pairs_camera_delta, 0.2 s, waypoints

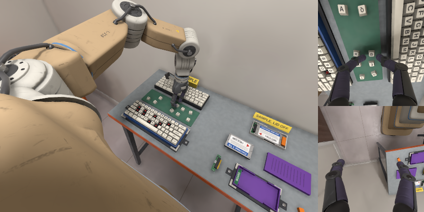R 515 365 147, 0 64 77, -67 -57 48, 126, tips 0 -74 146, 0 74 147. L 94 -19 710, 0 65 76, 65 -58 49, 24, tips 0 20 146, 0 -20 147. Base. Head 48 50. Camera 568, 0 -64 -77

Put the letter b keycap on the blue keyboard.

R: position x=-1 y=+0 z=+0 rotation rx=-0.1 ry=+0.0 rz=+0.0 | L: position x=+0 y=+1 z=+4 rotation rx=+0.5 ry=+0.3 rz=-0.3 grip=+1 thumb thumb_x=+0 thumb_y=+0 thumb_z=+0 index index_x=+0 index_y=+0 index_z=+0 | base forward=+0 left=+0 turn_left=+0.0 | head pan=-0.1 tilt=-0.1
